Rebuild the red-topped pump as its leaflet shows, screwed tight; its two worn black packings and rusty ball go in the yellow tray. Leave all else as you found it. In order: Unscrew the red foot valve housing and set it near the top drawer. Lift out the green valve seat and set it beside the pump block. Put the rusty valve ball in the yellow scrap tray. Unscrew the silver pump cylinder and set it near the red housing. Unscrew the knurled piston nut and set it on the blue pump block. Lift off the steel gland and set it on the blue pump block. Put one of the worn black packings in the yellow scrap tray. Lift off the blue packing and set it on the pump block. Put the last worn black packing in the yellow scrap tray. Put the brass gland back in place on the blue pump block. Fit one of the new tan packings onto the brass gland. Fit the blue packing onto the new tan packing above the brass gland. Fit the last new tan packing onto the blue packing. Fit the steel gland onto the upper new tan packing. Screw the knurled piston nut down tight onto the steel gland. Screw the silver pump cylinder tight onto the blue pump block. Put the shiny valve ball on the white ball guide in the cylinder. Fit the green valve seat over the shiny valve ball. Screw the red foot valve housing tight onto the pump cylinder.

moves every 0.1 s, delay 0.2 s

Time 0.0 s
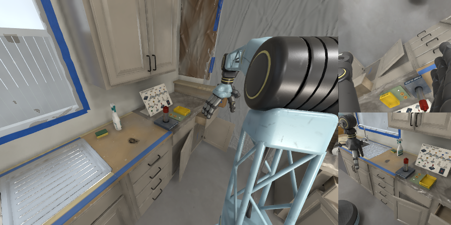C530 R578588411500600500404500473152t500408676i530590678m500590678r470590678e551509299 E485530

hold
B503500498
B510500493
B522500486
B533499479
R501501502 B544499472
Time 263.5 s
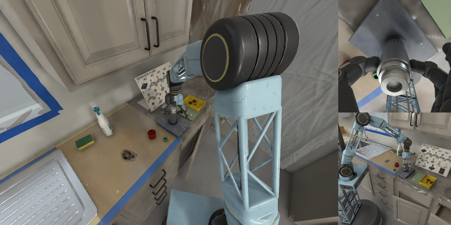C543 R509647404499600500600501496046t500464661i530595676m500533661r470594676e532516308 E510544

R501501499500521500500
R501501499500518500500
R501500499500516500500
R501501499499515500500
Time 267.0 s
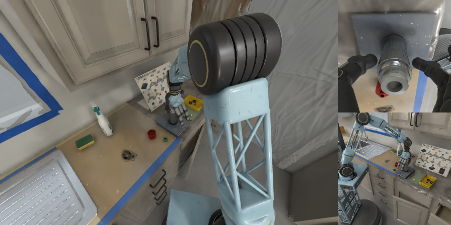C543 R509647403500600499574499432068t500454673i530610668m500545673r470608669e527517307 E510544

R500470500t500502496r500510492
R500462500t500505492i500505496m500496495r500506496
R501459500500499500500t500510487m500493490
R506467503500497500500t500511489m500491489
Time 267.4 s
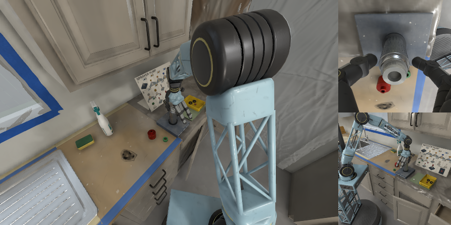C544 R509639403500600500574500432064t500456670i530623658m500543672r470623658e529514302 E510544

R513480508500493500500m500491493
R524500514500488500500t500504497m500490497
R536519521500481500500t500502499m500494499
R546533526500476500500t500502501m500494500
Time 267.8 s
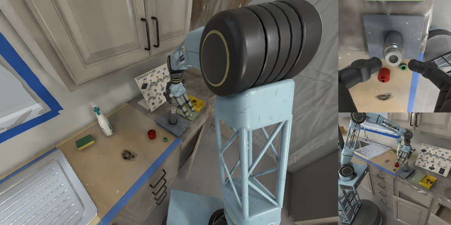C543 R512627405500600500578500437041t500468658i530625657m500532661r470625657e532513301 E510544

R552542530500473500500t500504502m500495500
R553545530500473501500t500502501m500499500
R549547527501474501500t500507498i500497502m500492496r500497503
R541545522501479500500t500501500i500499500m500498500r500501500
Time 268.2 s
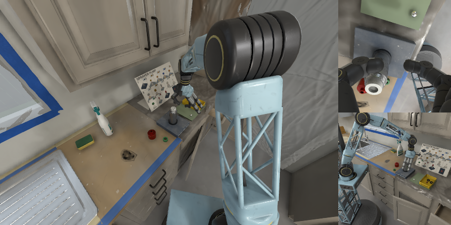C544 R530641416500600499594499467030t500471658i530625657m500524660r470625657e537520316 E510544

R528542516501485500500t500503500i500501499
R516533509501491500500t500503499i500500501m500494498r500499501
R508523504t500510496i500496504m500484492r500495504
R502512500t500501501i500501500m500502501r500501499
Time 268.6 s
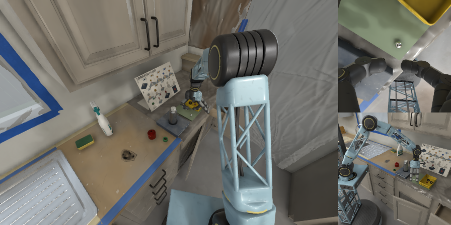C543 R545658424500600499600500493024t500474658i530624657m500521660r470624657e543527328 E510544

Ri500502498
Rt500496502r500503497
hold
R500500500i500503497
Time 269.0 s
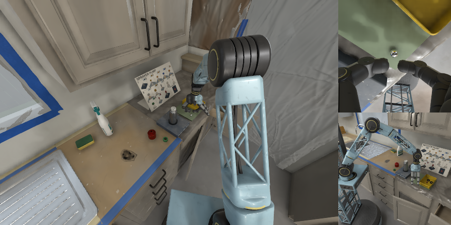C544 R546663424500600500600500495020t500477658i530623658m500520660r470624657e543528329 E510544

R500501500m500501500
R501505501
R501511501
R501519501
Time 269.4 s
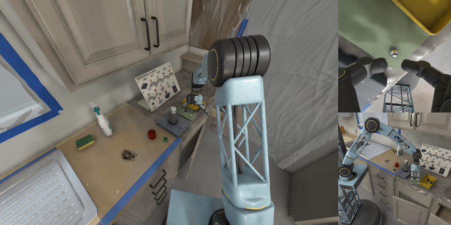C544 R546663425500600500600500495024t500475658i530622660m500522660r470624657e543528330 E510544

R500524500500500499500
R500521500
R500515499
R500508499
